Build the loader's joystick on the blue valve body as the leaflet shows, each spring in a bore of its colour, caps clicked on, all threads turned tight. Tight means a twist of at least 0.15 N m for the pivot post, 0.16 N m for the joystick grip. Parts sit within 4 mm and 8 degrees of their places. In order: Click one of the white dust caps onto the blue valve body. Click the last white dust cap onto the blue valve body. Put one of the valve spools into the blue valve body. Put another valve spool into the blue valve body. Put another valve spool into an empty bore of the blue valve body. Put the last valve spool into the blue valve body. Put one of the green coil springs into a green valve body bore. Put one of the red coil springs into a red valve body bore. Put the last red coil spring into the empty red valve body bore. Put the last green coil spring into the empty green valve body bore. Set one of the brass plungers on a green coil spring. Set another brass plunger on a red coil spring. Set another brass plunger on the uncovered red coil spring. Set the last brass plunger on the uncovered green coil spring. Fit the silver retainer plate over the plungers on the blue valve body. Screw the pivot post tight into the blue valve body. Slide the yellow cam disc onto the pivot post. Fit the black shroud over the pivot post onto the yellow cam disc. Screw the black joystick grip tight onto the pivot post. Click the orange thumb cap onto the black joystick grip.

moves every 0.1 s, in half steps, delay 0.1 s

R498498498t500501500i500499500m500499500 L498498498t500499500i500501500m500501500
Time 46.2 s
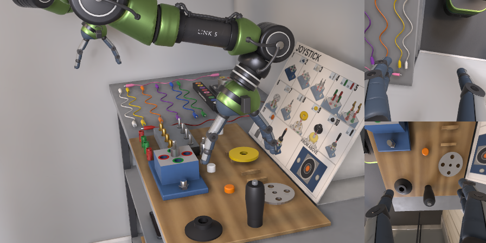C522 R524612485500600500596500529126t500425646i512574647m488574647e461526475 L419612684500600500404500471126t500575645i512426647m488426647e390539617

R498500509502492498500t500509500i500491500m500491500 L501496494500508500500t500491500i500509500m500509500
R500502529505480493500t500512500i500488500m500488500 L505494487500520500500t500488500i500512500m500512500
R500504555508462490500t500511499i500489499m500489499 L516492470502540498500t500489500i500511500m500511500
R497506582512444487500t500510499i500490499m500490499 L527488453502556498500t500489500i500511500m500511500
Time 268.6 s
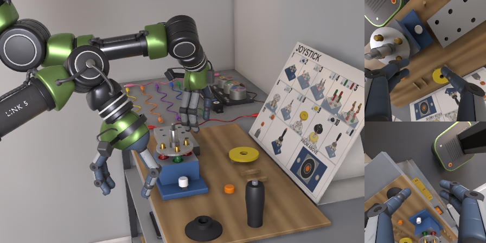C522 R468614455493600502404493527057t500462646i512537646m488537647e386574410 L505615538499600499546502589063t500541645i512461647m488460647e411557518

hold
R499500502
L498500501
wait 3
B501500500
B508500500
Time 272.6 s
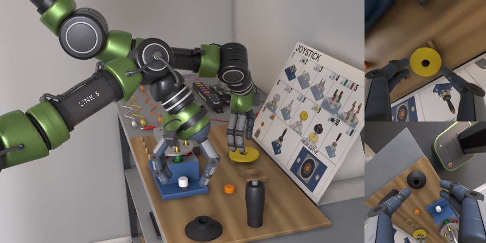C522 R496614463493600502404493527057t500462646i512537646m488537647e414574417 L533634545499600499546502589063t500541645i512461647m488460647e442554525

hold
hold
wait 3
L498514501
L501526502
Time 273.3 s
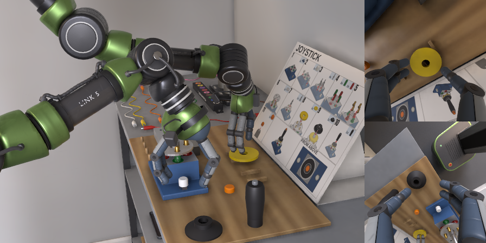C522 R496614463493600502404493527057t500462646i512537646m488537647e414574417 L533634545499600499546502589063t500541645i512461647m488460647e442554525

L501530502499500498500
L501522502
L498512501
hold
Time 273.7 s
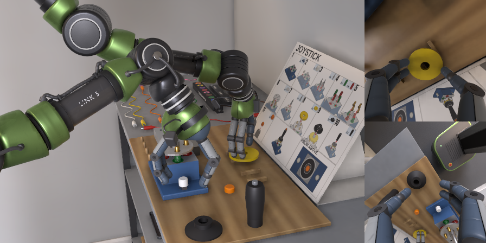C522 R496614463493600502404493527057t500462646i512537646m488537647e414574417 L534638546499600499546502589063t500541645i512461647m488460647e445552525

hold
hold
Lt500495500i500505500m500505500
hold
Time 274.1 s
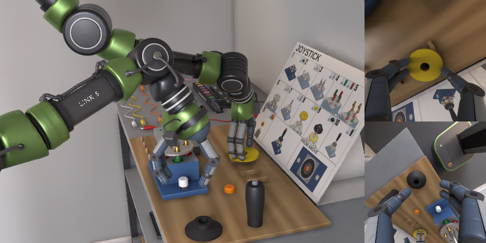C522 R496614463493600502404493527057t500462646i512537646m488537647e414574417 L533639546500600499546501589063t500541645i512461647m488460647e445552525

Lt500495500i500505500m500505500
Lt500495500i500500499m500505500
Lt500495500i500499500m500500499
Lt500498500i500502500m500501500
Lt500495499i500505499m500505499
Lt500492498i500508499m500508499
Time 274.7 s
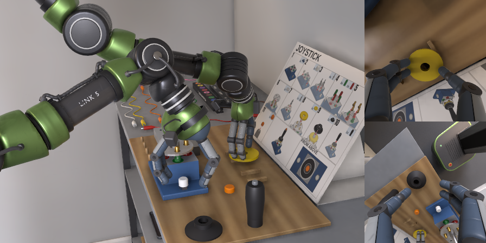C522 R496614463493600502404493527057t500462646i512537646m488537647e414574417 L534639546500600499546501589056t500536645i512462647m488463647e445552525

Lt500491498
L498498501i500508499m500508499
L498492501
L498482501
L498470499
L498458499
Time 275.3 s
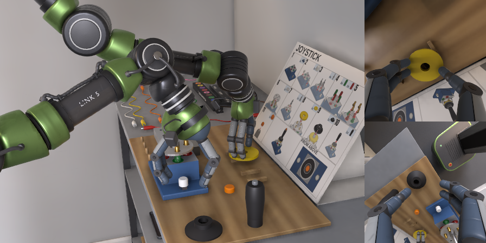C522 R496614463493600502404493527057t500462646i512537646m488537647e414574417 L533638546499600499546502589056t500536645i512463646m488463646e444552525

L498446499
L498436501
L488430495500504500500
L472424487500506500500
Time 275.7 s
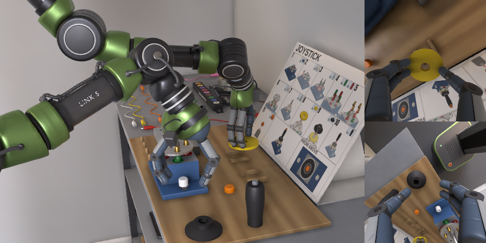C522 R496614463493600502404493527057t500462646i512537646m488537647e414574417 L533629546500600499546501589056t500536645i512463646m488463646e441555525

L447422473498510501500
L425420463500512500500
L409424455500514500500
L401428451501514502500
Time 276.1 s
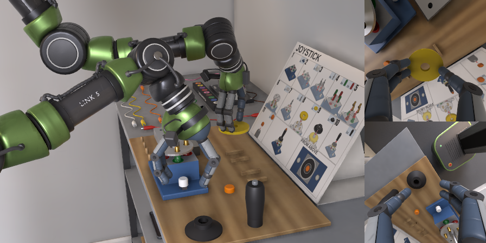C522 R496614463493600502404493527057t500462646i512537646m488537647e414574417 L525616541500600498551501586056t500536645i512463646m488463646e431561524

L397432450501514502500
L396438448499516502500
L394446447499516502500
L394454447499516502500
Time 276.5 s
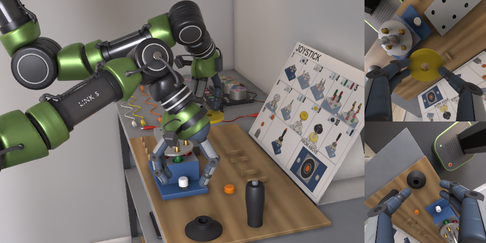C522 R496614463493600502404493527057t500462646i512537646m488537647e414574417 L508605533500600499558501581056t500536645i512463646m488463646e416568521

L399466451501514502500
L413484458500512500500
L435500468500510500500
L459512480
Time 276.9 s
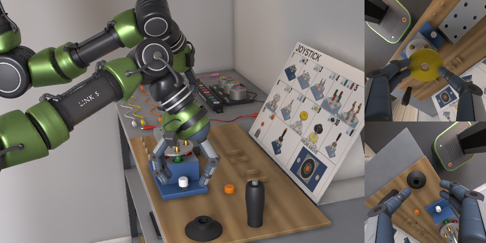C522 R495614463493600502404493527057t500462646i512537646m488537647e414574417 L493601525499600499564501576056t500536645i512463646m488463646e402572520

L480514489499504502500
L493512496
hold
hold
